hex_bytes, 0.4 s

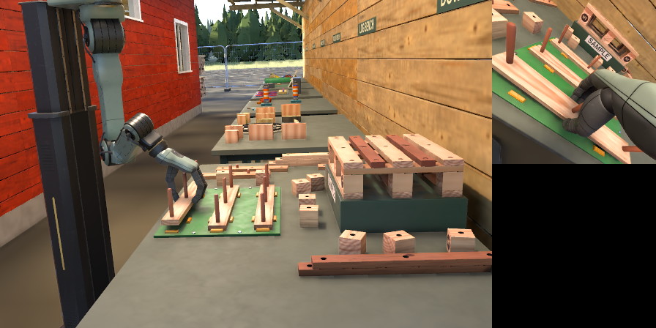R -208 412 1383, 1 100 -1, 100 -1 -3, 44, tips 20 24 148, 27 87 150, 5 86 150, -16 85 145. Base. Camera 459, -1 22 97, 100 5 0

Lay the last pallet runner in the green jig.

7FF8028238008037CEBFF800800800800800800800800800800800800800800800
